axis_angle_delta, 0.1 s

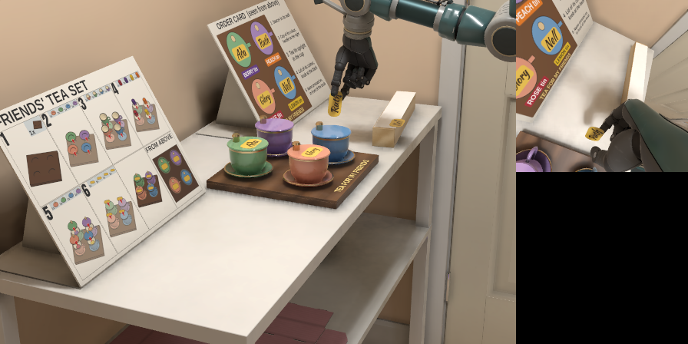R 522 -314 914, 24 42 -88, -11 -89 -45, 10, tips 15 31 124, 14 71 126, 7 42 72, -10 40 65, -21 39 58. Base. Camera -64 1401 1433, 39 -85 -36, -91 -41 -2

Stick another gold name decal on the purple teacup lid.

position: 3.1 4.7 0.8; rotation: -0.90 0.01 -0.43 2.3; thumb: 0.0 0.0 0.0; index: 0.0 -0.2 0.0; middle: -0.1 0.1 0.2; ring: 0.0 0.0 0.0; little: 0.0 0.0 0.1
base: 0.0 0.0 0.0
